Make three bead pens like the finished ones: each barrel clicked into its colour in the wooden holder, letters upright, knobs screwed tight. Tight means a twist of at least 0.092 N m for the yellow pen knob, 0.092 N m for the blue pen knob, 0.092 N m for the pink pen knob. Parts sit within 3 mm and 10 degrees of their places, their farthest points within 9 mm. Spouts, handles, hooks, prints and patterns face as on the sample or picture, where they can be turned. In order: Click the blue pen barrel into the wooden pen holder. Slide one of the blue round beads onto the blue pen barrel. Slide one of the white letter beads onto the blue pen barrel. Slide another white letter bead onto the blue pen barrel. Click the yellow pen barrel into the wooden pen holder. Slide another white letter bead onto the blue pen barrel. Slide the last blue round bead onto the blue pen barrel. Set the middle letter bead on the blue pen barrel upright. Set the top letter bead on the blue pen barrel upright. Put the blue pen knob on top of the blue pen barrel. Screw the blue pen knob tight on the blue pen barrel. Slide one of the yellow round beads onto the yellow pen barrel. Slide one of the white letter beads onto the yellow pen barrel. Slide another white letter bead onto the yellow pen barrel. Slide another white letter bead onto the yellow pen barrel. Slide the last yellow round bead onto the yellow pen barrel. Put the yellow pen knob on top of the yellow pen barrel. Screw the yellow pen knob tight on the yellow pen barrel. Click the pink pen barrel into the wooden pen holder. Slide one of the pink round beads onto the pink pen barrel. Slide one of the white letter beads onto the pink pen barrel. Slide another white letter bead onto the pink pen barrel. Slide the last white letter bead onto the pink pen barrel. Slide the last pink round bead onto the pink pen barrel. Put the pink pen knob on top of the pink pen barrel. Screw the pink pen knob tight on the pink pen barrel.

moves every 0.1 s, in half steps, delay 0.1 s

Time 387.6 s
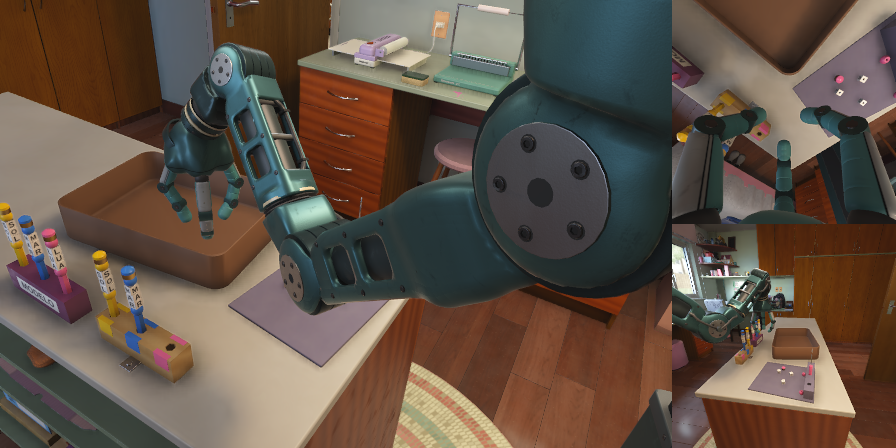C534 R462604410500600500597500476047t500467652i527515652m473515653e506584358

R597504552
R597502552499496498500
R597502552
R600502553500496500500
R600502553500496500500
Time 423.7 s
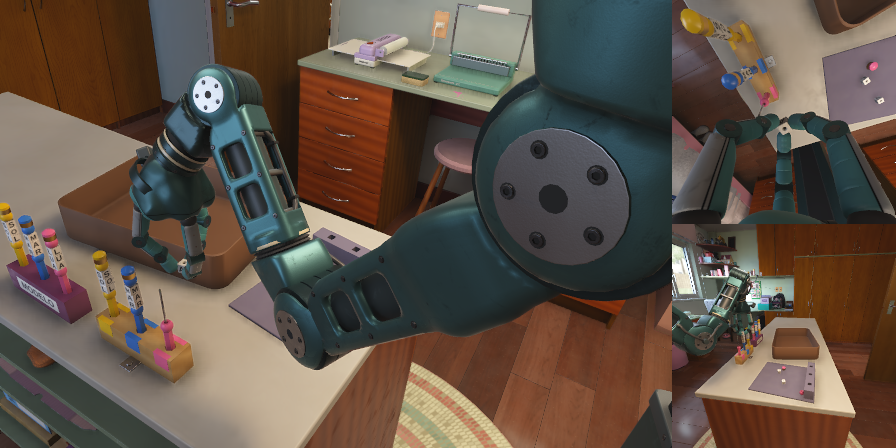C534 R452603378501600500599500511014t500485652i513507652m486508652e501592344

R472494473
R485498486498502501500
hold
hold
hold
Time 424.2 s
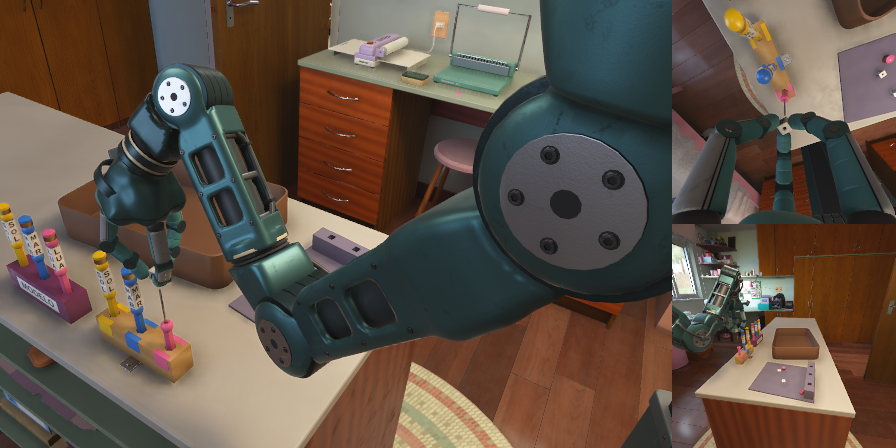C534 R448602374500600499600500508014t500485652i513507652m486508652e499592342

hold
hold
R500516500502502499500
R500528500502504499500
R499528498500504500500
R499522498
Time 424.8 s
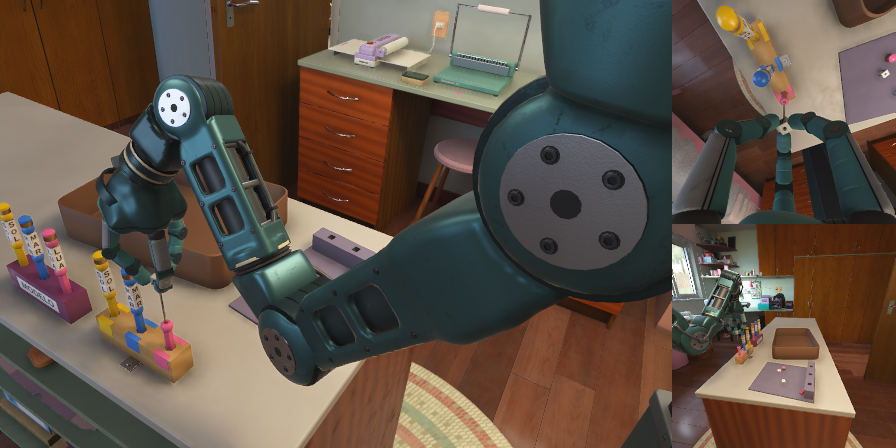C534 R448605374500600500600500506014t500485652i513507652m486508652e500593340

R500518500
R500516500
hold
hold
hold
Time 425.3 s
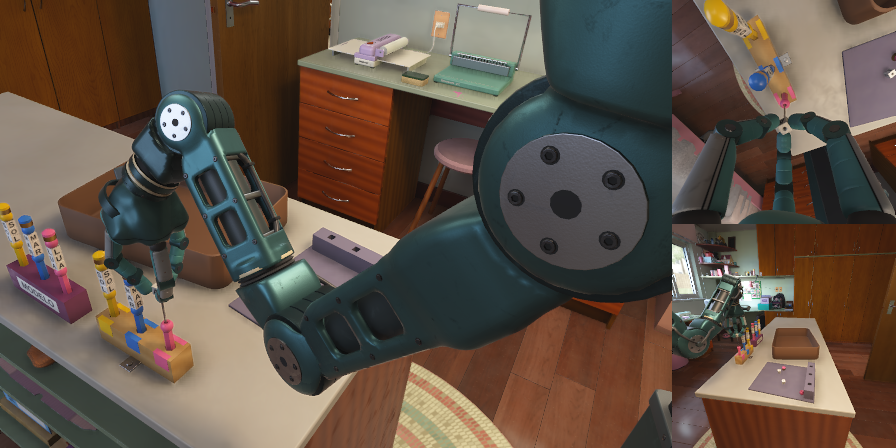C534 R448609374500600500600500506014t500485652i513507652m486508652e501594339

R500518500
R500534500
R502544499
R500544500
R502544499
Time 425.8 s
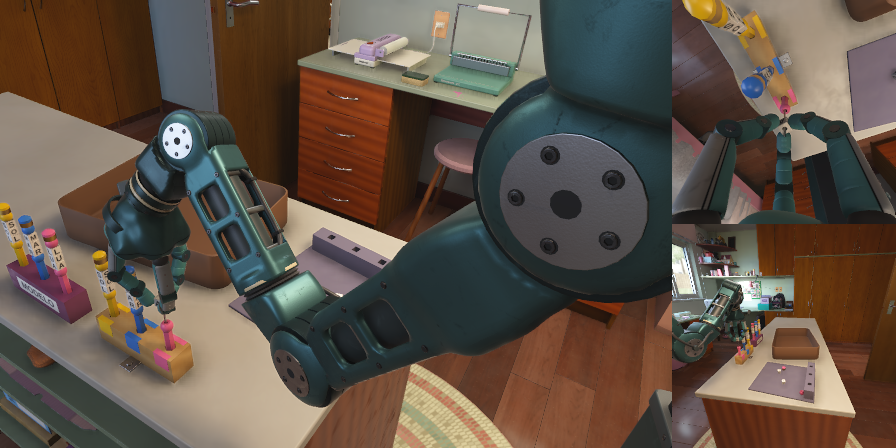C534 R448616374500600500600500506014t500485652i513507652m486508652e504597336

R500540500
R500530500
R500520500
hold
hold
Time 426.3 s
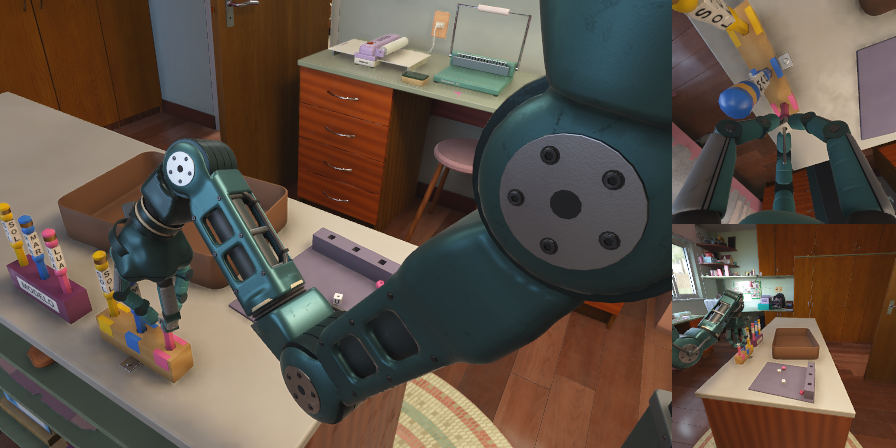C534 R448623374500600500600500506014t500485652i513507652m486508652e506599334

hold
Rt500502499m503497498
Rt500501500i499500500m501499500
Rt500499500i501500500m499500500
Rt500499500i501501500m499501500
Rt500498500i502501500m498501500
Rt500497500i502501500m498501500
Rt500495500i505503500m496503500
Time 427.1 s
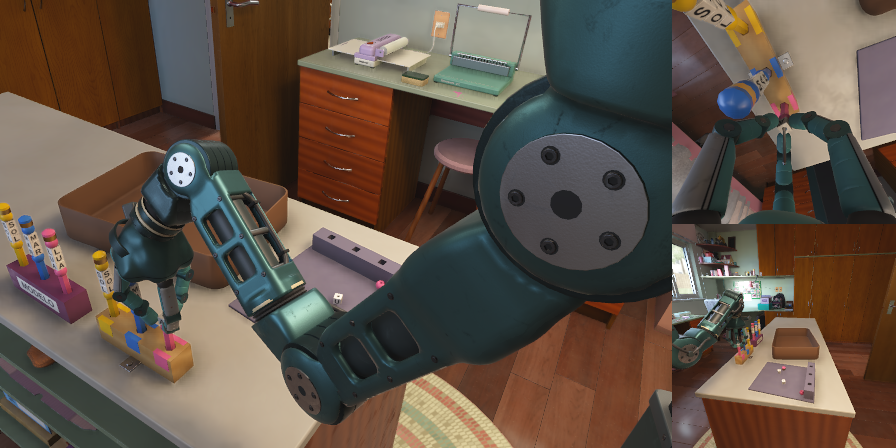C534 R448623374500600500600500506018t500483652i514508652m485509652e506599334

Ri505503500
Rt500497500
hold
hold
hold
R500498500
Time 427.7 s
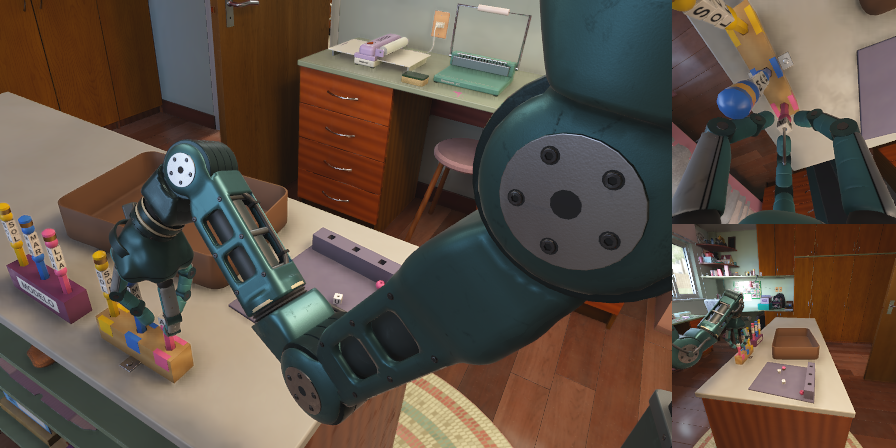C534 R448623374500600500600500506028t500478652i519511652m481511652e506599334

R500480500
R500456500
R500432500
R500422500
R503432501
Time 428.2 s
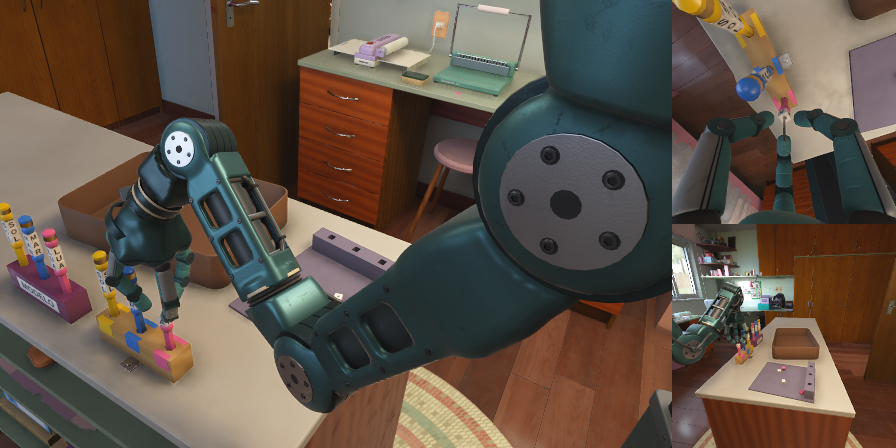C534 R448612374500600500600500506028t500478652i519511652m481511652e502595338

R508454506
R527482518
R550504532500498500500
R571520544500496500500
R583530553500496500500
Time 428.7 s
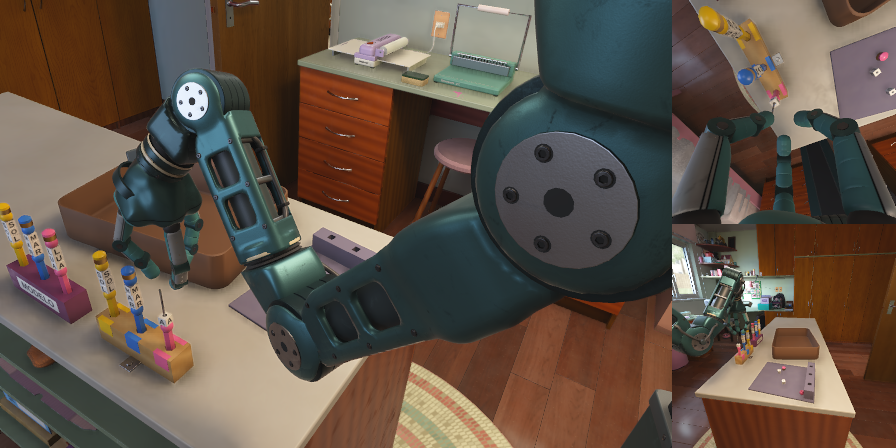C534 R456604378500600500600500507028t500478652i519511652m481511652e505594343

R584538557
R583542555
R583544553499498498500
R583546553499496498500
R583548553
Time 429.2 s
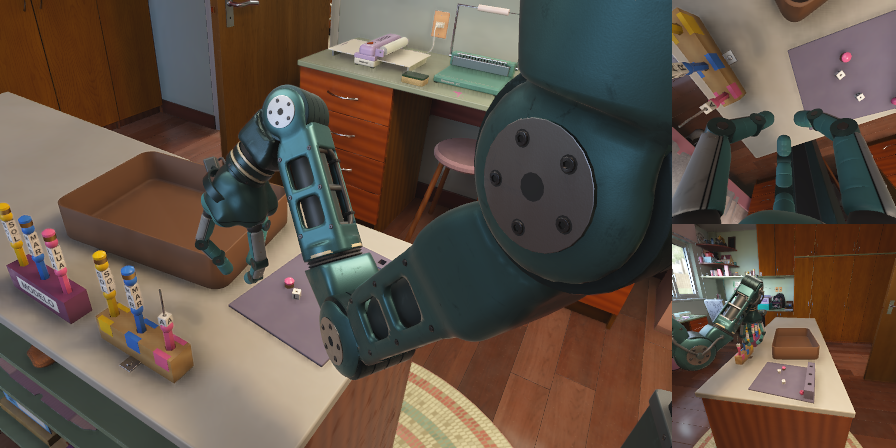C534 R478614392500600499600500509028t500478652i519511652m481511652e518597346

R582548551502496499500
R580550550502492499500
R578554550502490499500
R575558549500492500500
R572560546500494500500
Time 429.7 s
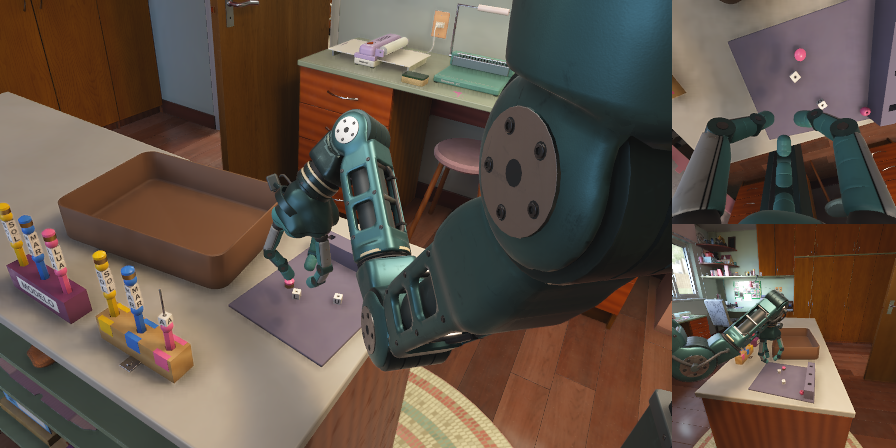C534 R499627405499600500599501515028t500478652i519511652m481511652e528597349

R556556536
R540548525501498497500
R519532513
R506520506
hold
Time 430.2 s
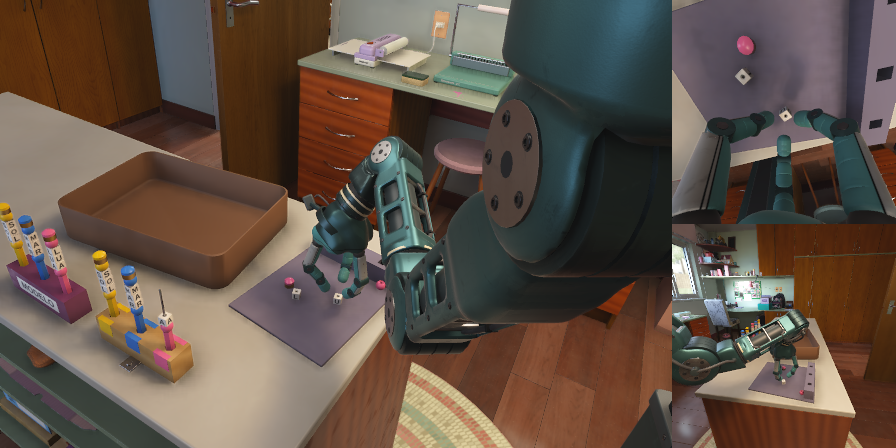C534 R510639412500600499598500518028t500478652i519511652m481511652e532595351

R500504500
hold
hold
hold
R500514500t500501500i499499500m501499500
R502524499t500504499i494497498m506497498
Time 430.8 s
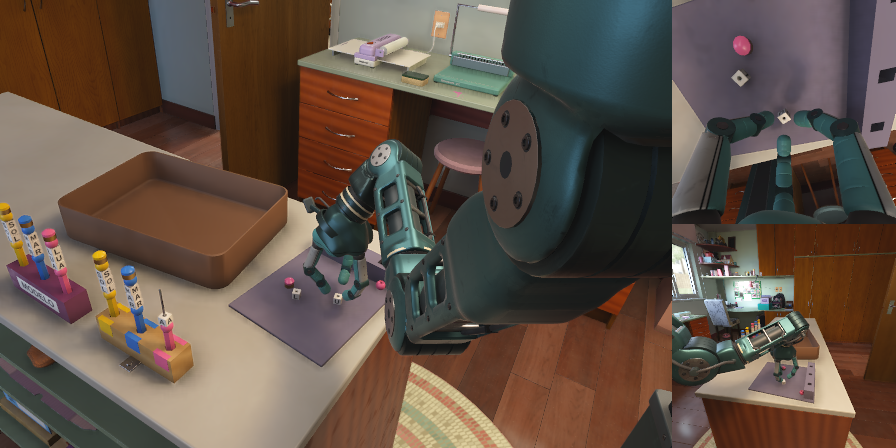C534 R510640413500600500598500518028t500478652i519511652m481511652e532596351

R502528499t500501500i499499500m501499500
R500524500t500504499i496497498m505497498
R500518500t500500501i501501501m498501501
R499512498
hold
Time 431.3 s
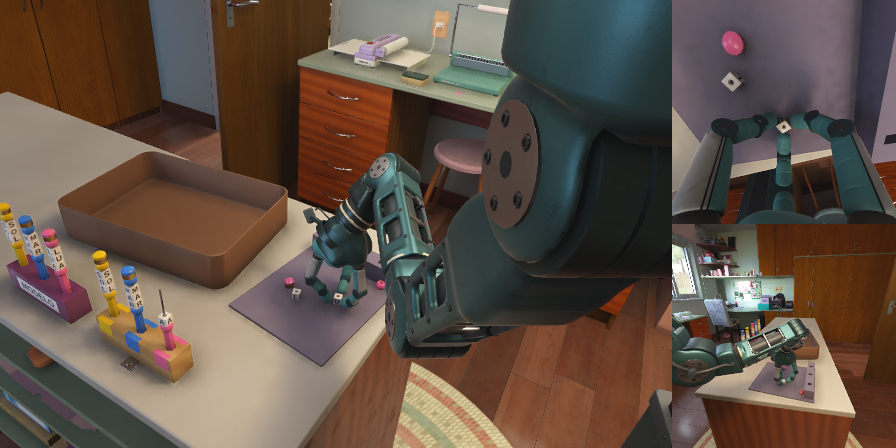C534 R511645412500600500598500518022t500480652i517510652m483510652e532596350

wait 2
Rt500506500i496498500m504498500
hold
Ri496498500m504498500
Rt500503499i497498499m503498499
R498492501t500505497i494496497m507496497
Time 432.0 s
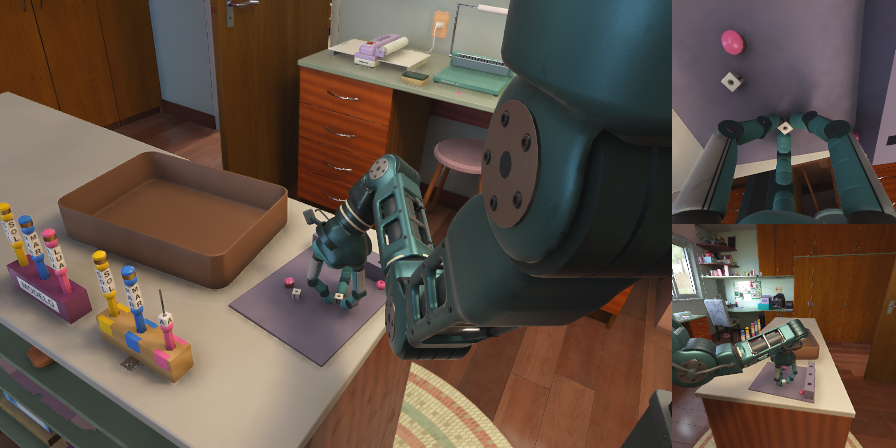C534 R511645412500600500598500518016t500485653i514508653m485509653e532596350

R497470499t500506497i493496496m507496496
R487446494
R473428483500502500500m507496497
R455422473500506500500
R439428461500514500500
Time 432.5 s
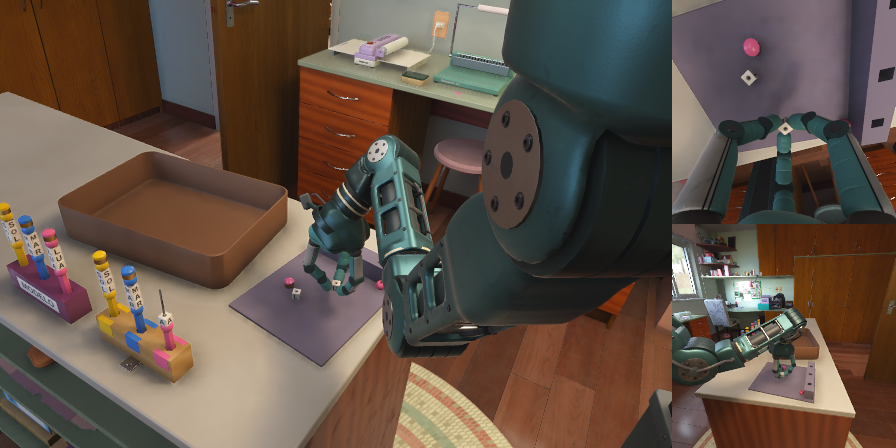C534 R507633410500600500599500517013t500487652i513507652m486508652e530596350

R430438454500518500500
R425446451498516501500
R420452450498510501500
R420456450
R418460449
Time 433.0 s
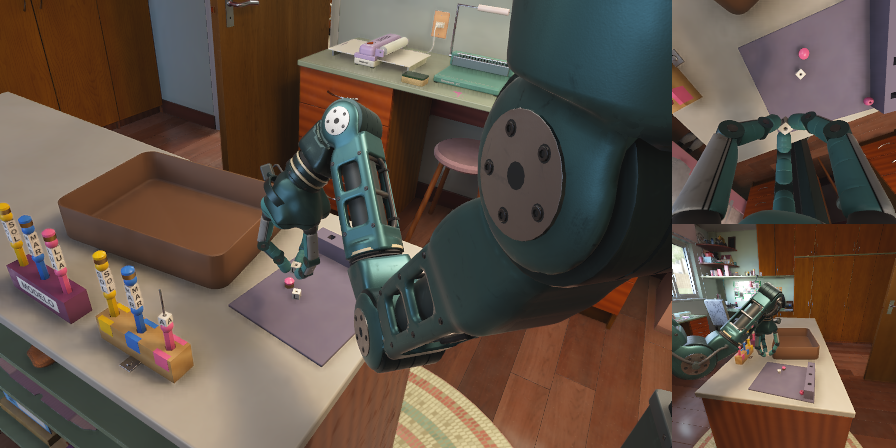C534 R487617398500600500600500505013t500487652i513507652m486508652e521597347

R417464447
R415468446
R415470446
R415472446501502502500
R415474448501504502500
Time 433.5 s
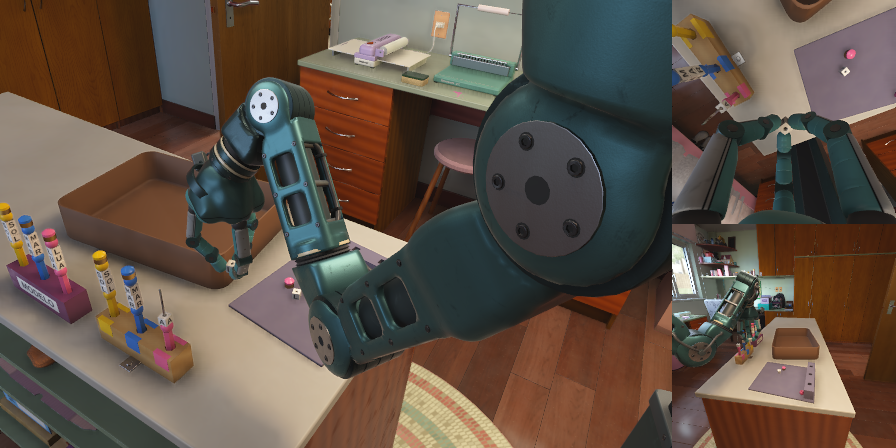C534 R465607384500600500600500505013t500487652i513507652m486508652e508595344

R423478452498506501500
R439484461498506501500
R460490473
R476496485
R489498493
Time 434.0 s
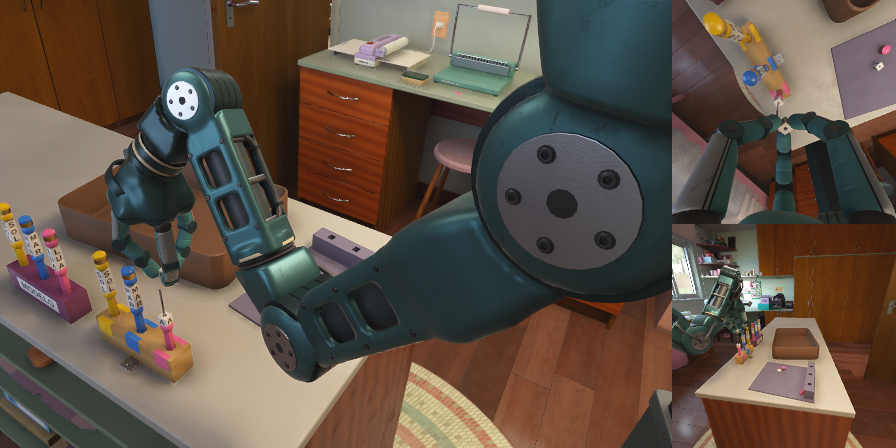C534 R449602374500600500600500501013t500487652i513507652m486508652e499592341

hold
R500502500
hold
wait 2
R498514501500506500500
R498524501500512500500
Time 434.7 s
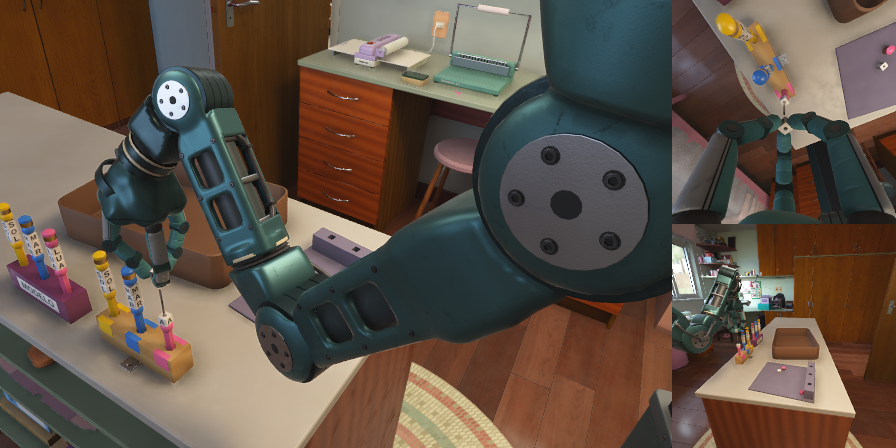C534 R448602374500600500600500500013t500487652i513507652m486508652e499592341

R497526499500510500500
R499522498502506499500
R500518500t500504499m508496496
R500516500500502500500
R500512500
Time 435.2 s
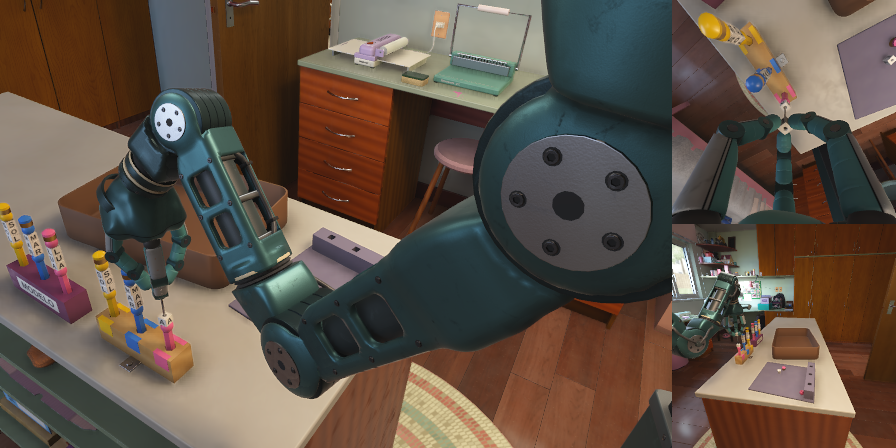C534 R448608374500600500600500494013t500487652i513507652m487508652e501595338

hold
hold
hold
R500518500
R500536500
R500546500
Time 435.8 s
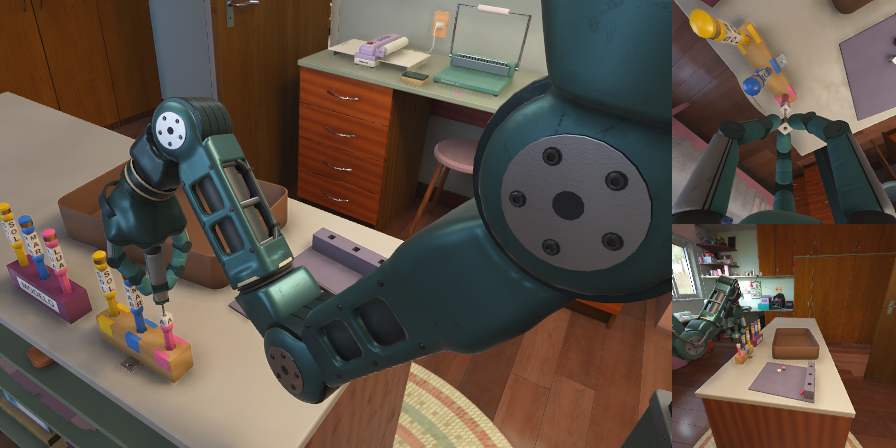C534 R448612374500600500600500493013t500487653i513507652m487508652e502596336

R500544500
R500534500
R500522500
R500512500
hold
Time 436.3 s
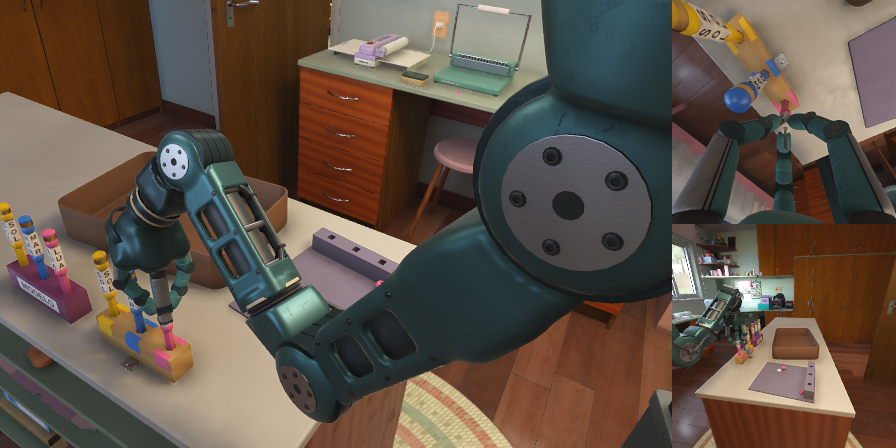C534 R448619374500600500600500493013t500487653i513507652m487508652e505598334

hold
hold
Rt500504498i494497498
Rt500502499i497499499m503498498
Rt500499500i500500499m499500500
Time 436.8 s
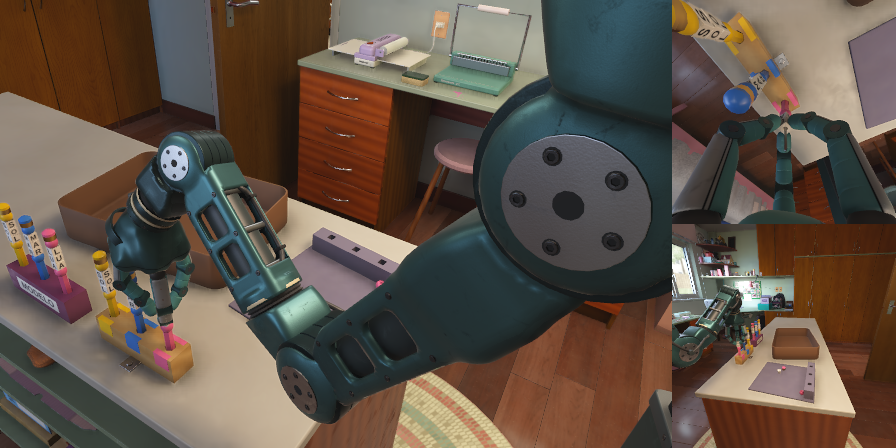C534 R448619374500600500600500493013t500487652i513508652m486508652e505598334

Ri501500500
Rt500498500i501501500m499501500
Rt500498500i502501500m498501500
Rt500496500i503502500m497502500
Rt500493500i506503500m495503500
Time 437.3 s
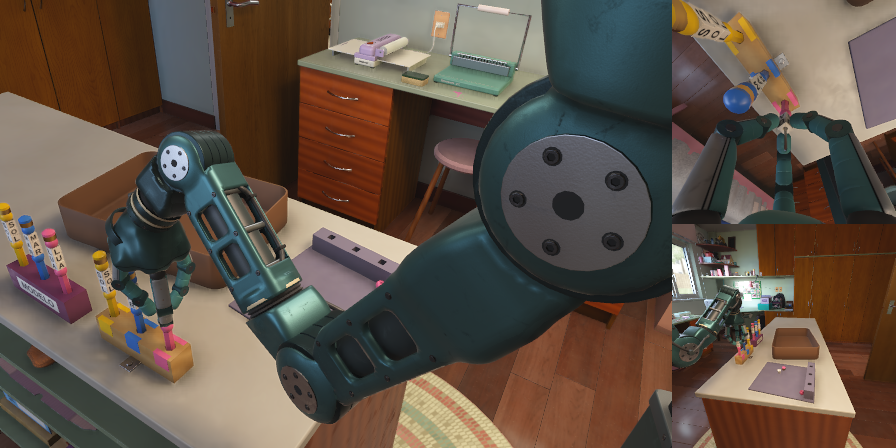C534 R448619374500600500600500493019t500483653i516509652m484509652e505598334

Ri504502500m497502500
hold
hold
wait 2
R500488500
R500468500
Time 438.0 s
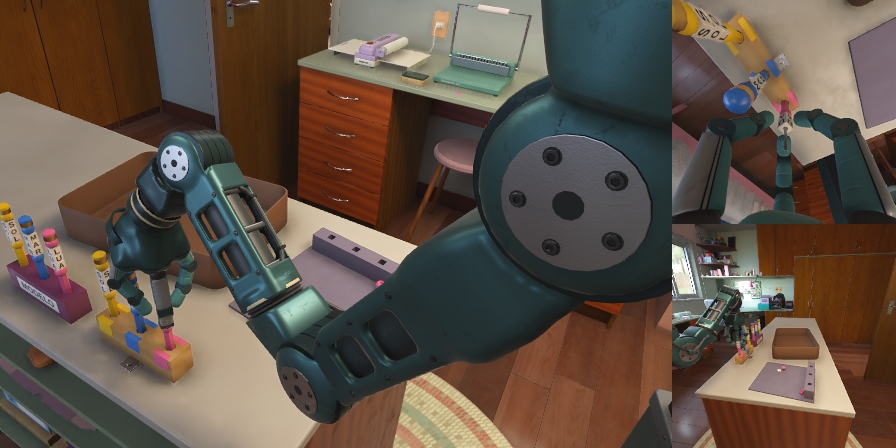C534 R448619374500600500600500493028t500477653i519511652m481511652e505598334

R503450503
R508442506500498500500
R522450522500494500500
R543474541500488500500
R561500556500484500500
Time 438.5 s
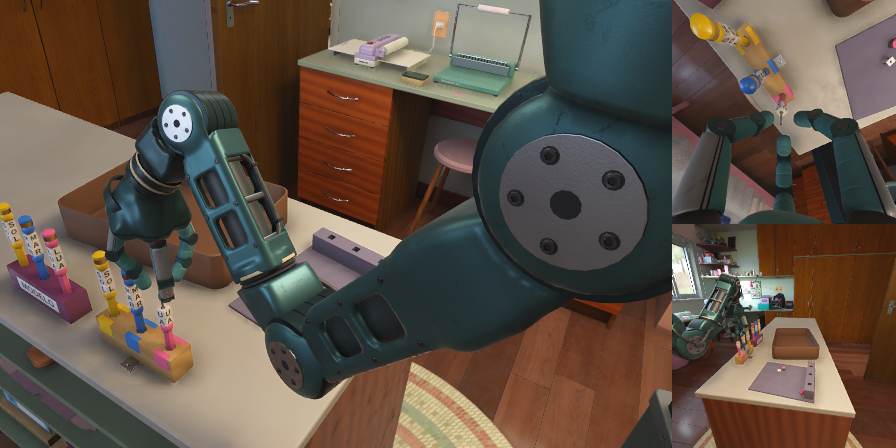C534 R451606377500600500600500496028t500477653i519511652m481511652e503594341

R569522564499484498500
R571536567499484498500
R568544566500482500500
R566550565500482500500
R565554563500484500500
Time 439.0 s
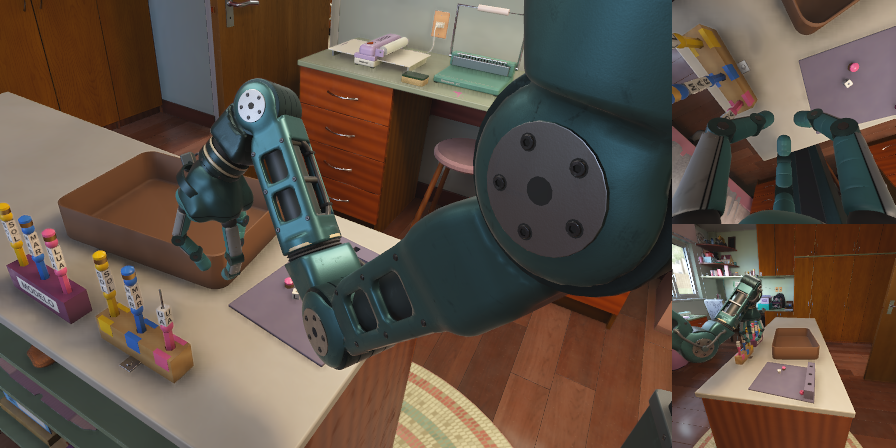C534 R467612392500600500599500510028t500477653i519511652m481511652e511594347

R564556561500484500500
R564558559502484499500
R561564556502484499500
R555568553502486499500
R546564544500488500500
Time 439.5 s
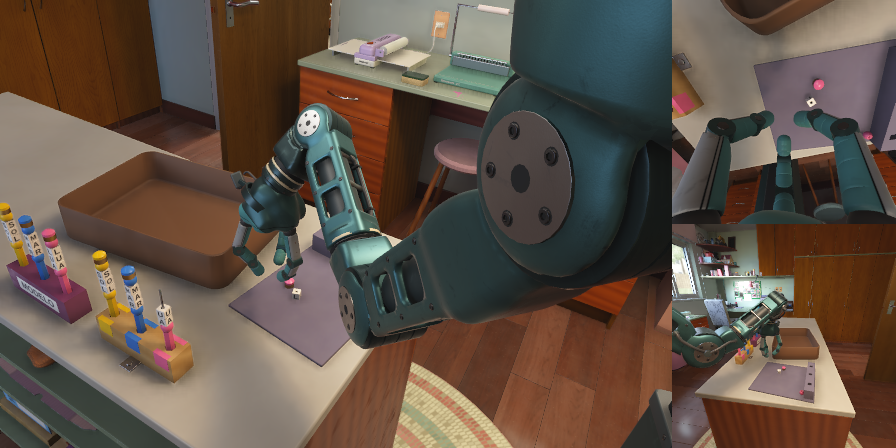C534 R484627407500600500597500525028t500477653i519511652m481511652e520593353

R532554532502492499500
R518540517502496499500
R508526506
R503514501
hold
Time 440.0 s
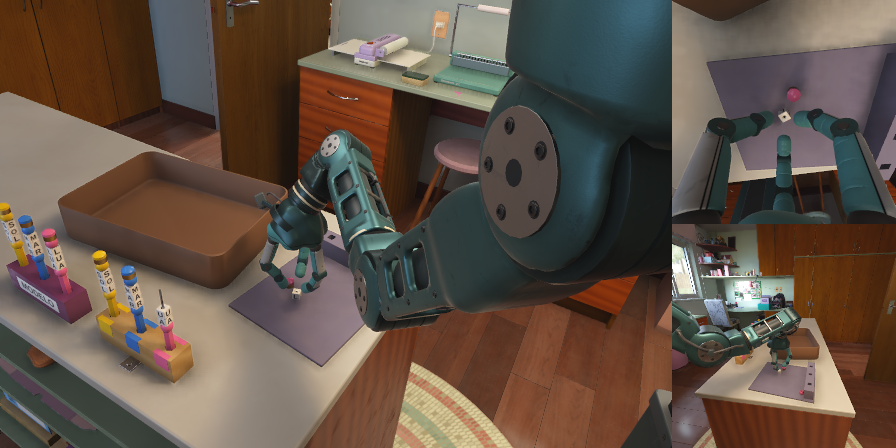C534 R492639414500600500595500531028t500477653i519511652m481511652e523591356

hold
hold
hold
R500512500t500502500i498499501m502499500
R500524500t500504499i497498499m504498499
R500528500t500502500i499499500m501499500
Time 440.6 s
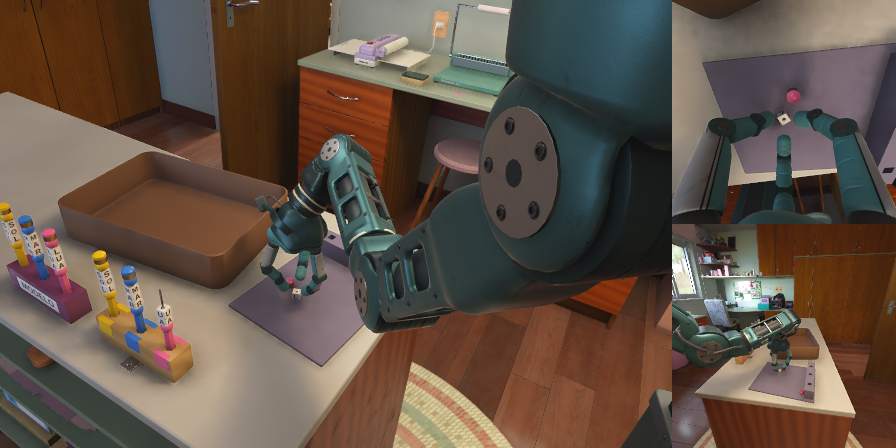C534 R492641414500600500595500531027t500478653i519511653m482511652e523591356

R500524500
R500518500
R500512500
hold
R500504500
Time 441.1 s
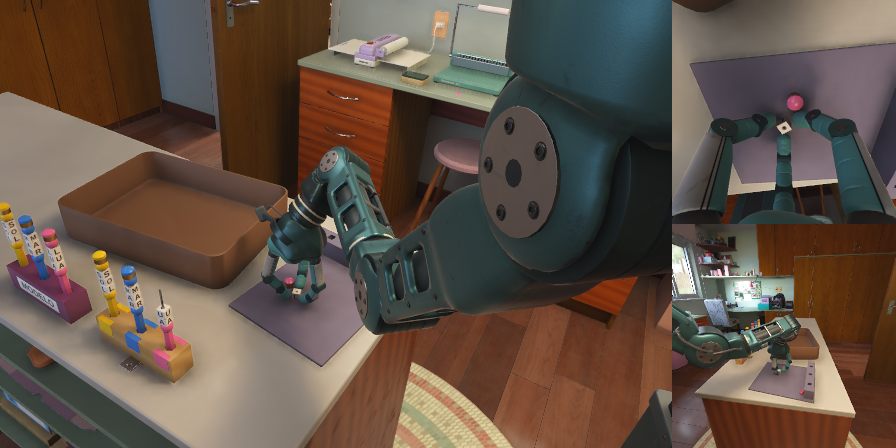C534 R492645414500600500595500531024t500480653i518510652m483510652e524592356

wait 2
Rt500505500i496498500m504498500
hold
Rt500505500i496498500m504498500
Rt500502499i499499499m502499499
Rt500505497i495497497m506497497
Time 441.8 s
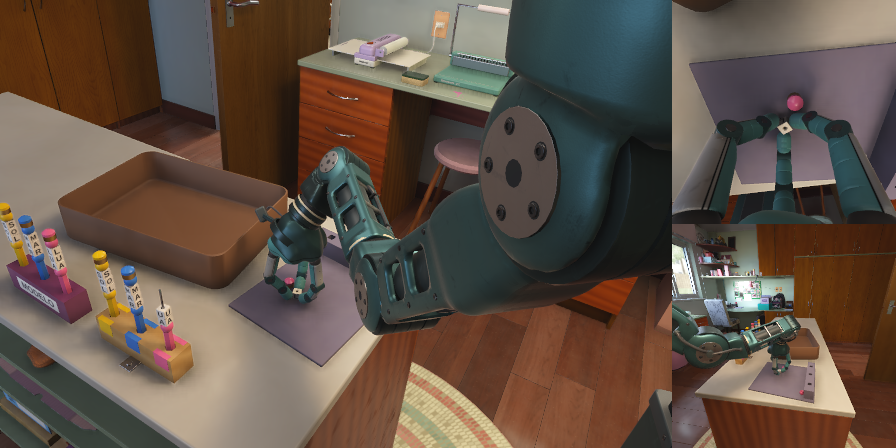C534 R492645414500600500595500531016t500485653i514508652m486508653e524592355

Rt500503498i497498498m504498498
R500490500
R500470500t500503499m504498498
R491446492
R479426482500502500500
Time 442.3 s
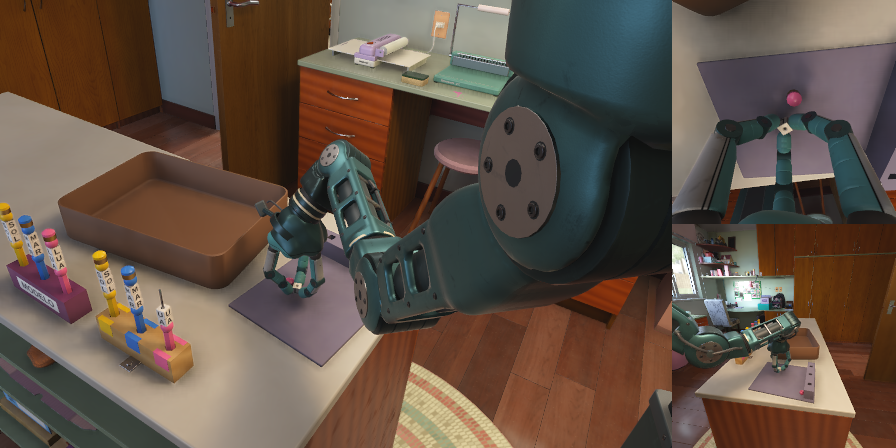C534 R492641414500600500595500531014t500485652i513508651m486508652e524592356

R464418468500506500500i497498499m505497498
R451422455498508501500t500504499i496498499
R445432447497508499500t500504498i495497498m506497497
R439440442499510498500t500505498
R436448439500510500500m506496497
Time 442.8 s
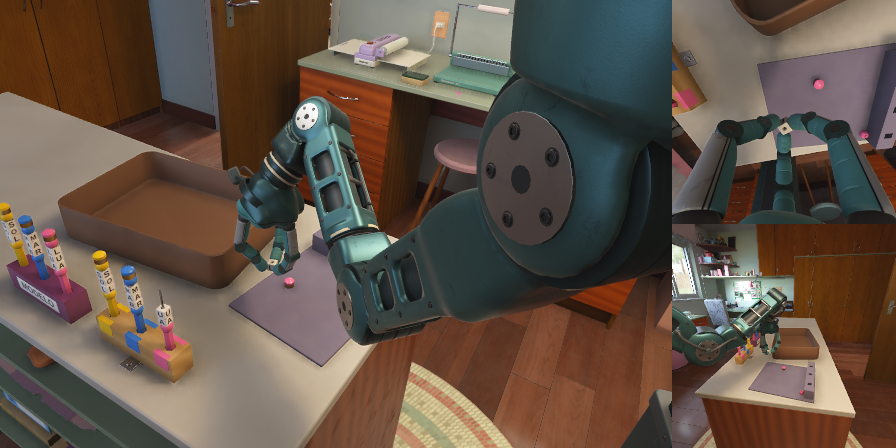C534 R479619402500600500597499524013t500486652i513507651m486508652e517593352

R433452436498510501500t500503499i496498499m505497498
R432456434498512501500t500504498i496498498m506497497
R430460435498512501500t500503499i497499499m504498498
R429466433498512501500
R429468433500512500500
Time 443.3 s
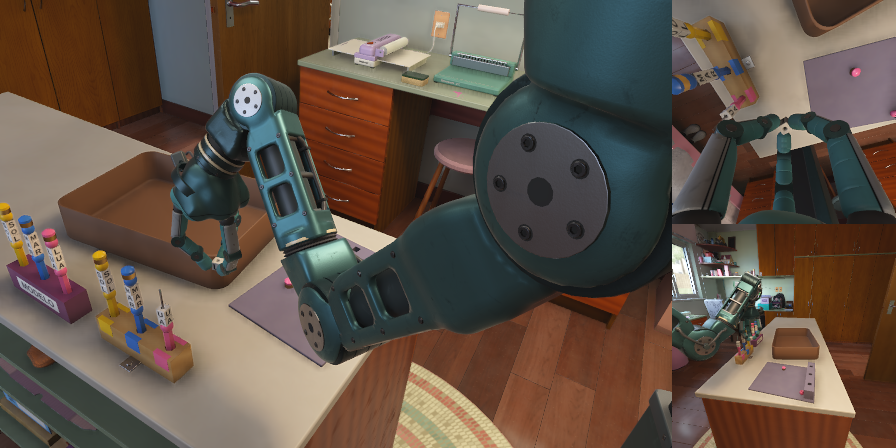C534 R463608387500600500599500515014t500485652i513507652m486508652e509593347

R436472439500510500500
R448480452501508502500
R464488468
R481494481500504500500
R491498492498502501500
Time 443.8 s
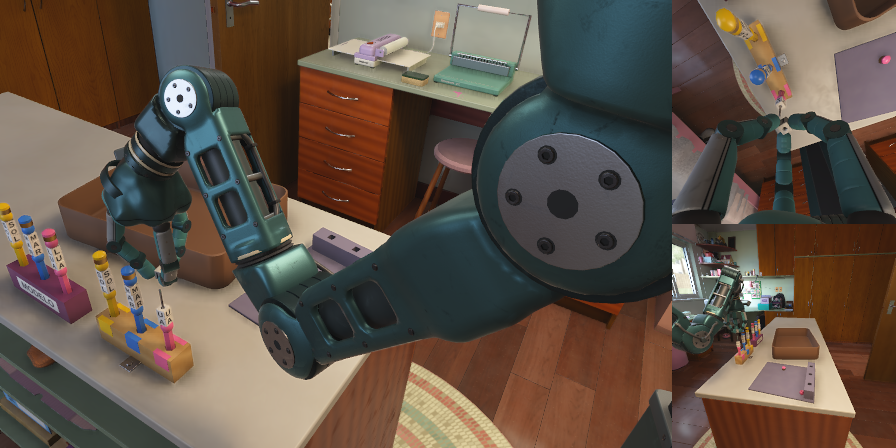C534 R449602374500600500600500508014t500485652i513507652m486508652e499592342

R497502499
hold
R500502500
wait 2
R500514500500504500500
R498526501502508499500
R498528501502508499500
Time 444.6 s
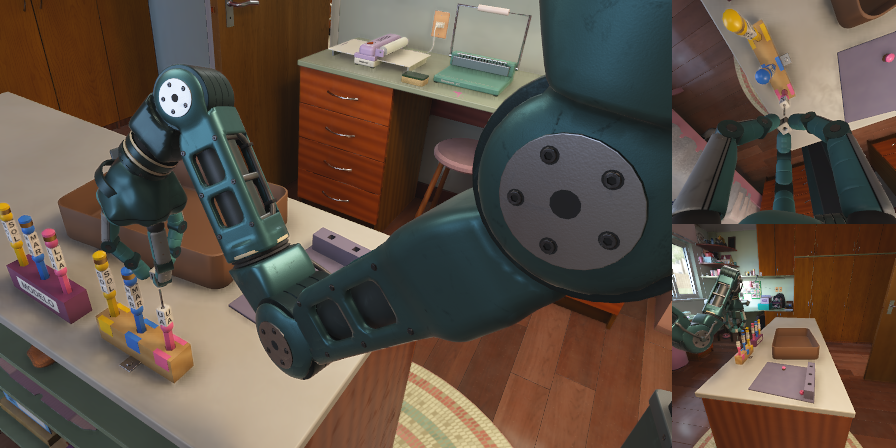C534 R448603374500600500600500506014t500485652i513507652m486508652e499592341

R500522500500504500500
R500518500
R500516500
hold
hold
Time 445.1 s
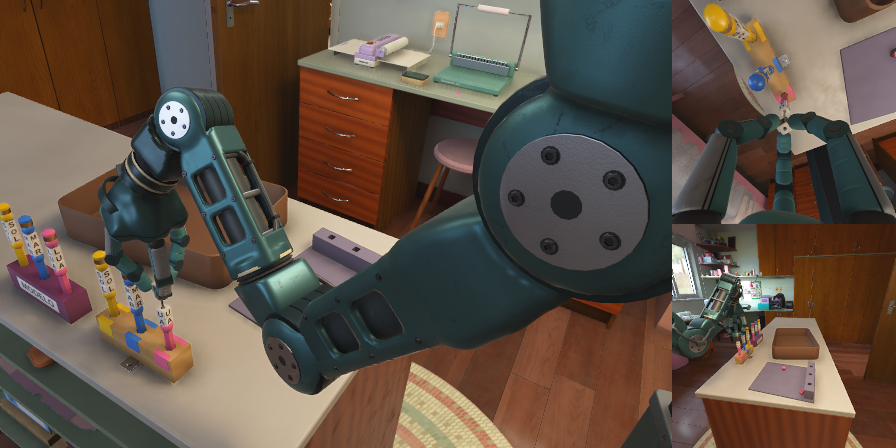C534 R448608374500600500600500503014t500485652i513507652m486508652e501595339

hold
R500516500
R500528500
R501532497
R499528498
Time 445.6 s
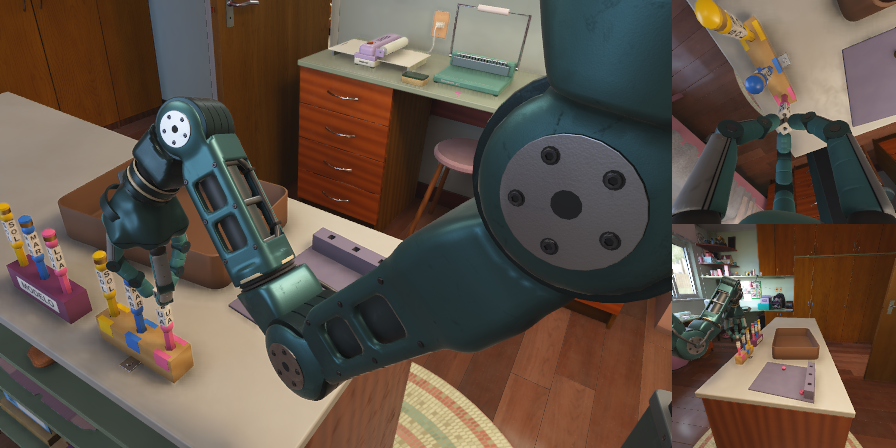C534 R448612374500600500600500503014t500485652i513507652m486508652e503596337

R500522500
R500516500
hold
hold
hold
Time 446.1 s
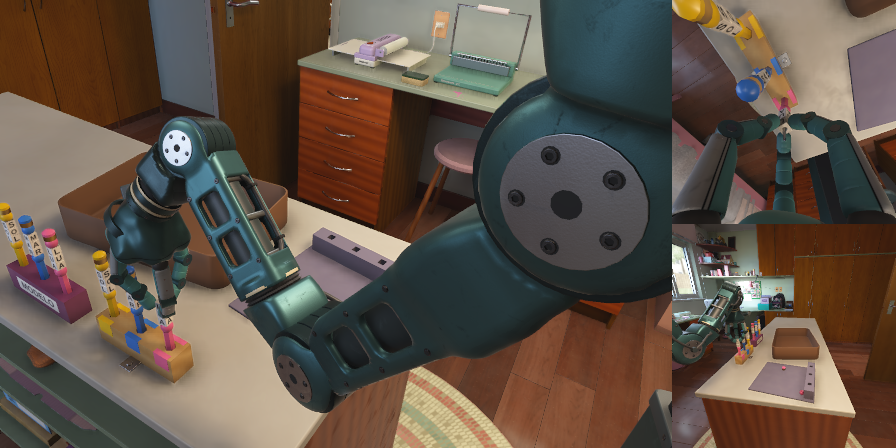C534 R448616374500600500600500503014t500485652i513507652m486508652e504597336

Rt500498500i502501500m498501500
hold
Rt500498500i504502502
Rt500498500i504502502m498501500
Rt500498500i504502502
Rt500498500i504502501m498501500
Rt500498499m498501500
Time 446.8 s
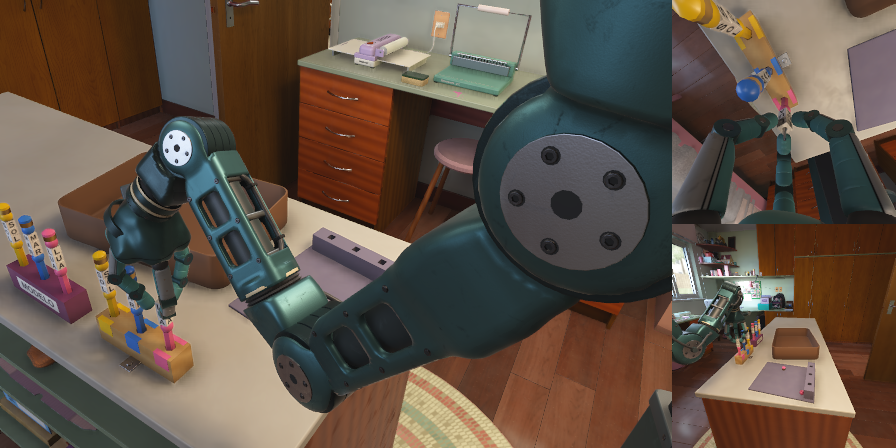C534 R448616374500600500600500503021t500482652i517510654m484510652e504597336

Rt500498500i503502501m497501501
Rt500497500i503502501m497502501
Rt500496501i503502501
Ri503502500
Ri503502500
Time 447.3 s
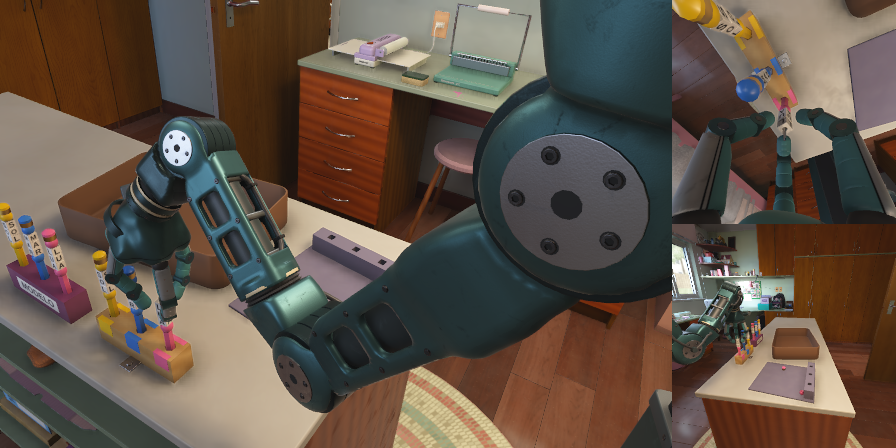C534 R448616374500600500600500503031t500478653i522513655m480512653e504597336

R500498500i504502501
R500478500i505503501
R503456503
R519444513500502500500i504502500
R539446523500504500500i504502500
